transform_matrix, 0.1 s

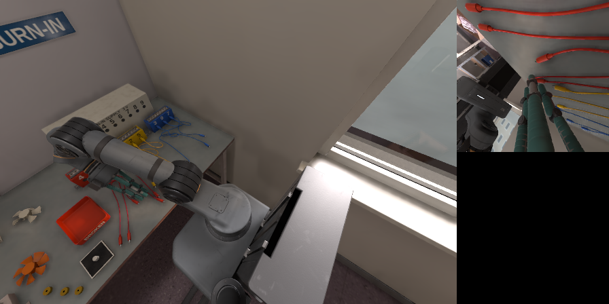R 431 119 49, -71 -18 -68, 66 16 -73, 24. Base. Camera -18 110 728, 33 -47 -82, -82 -58 0
matrix: -0.246 0.663 -0.707 0.431 0.969 0.164 -0.183 0.119 -0.006 -0.731 -0.683 0.049; gripper: 0.024
base: 0.000 0.000 0.000

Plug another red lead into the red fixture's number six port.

matrix: -0.246 0.663 -0.707 0.414 0.969 0.164 -0.184 0.113 -0.006 -0.731 -0.683 0.049
